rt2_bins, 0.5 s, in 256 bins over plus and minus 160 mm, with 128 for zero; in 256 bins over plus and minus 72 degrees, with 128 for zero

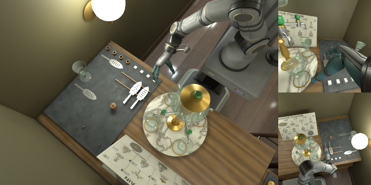R 332 -216 169, 31 50 -81, 87 -50 3, 81, tips 13 -9 104, 20 87 105, 5 88 106. Base. Camera 728 -66 1044, -27 -21 -94, -61 80 0

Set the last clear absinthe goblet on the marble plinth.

0 128 127 128 128 128 128 2 128 128 128 128 128 128 128 128 128 129 25 128
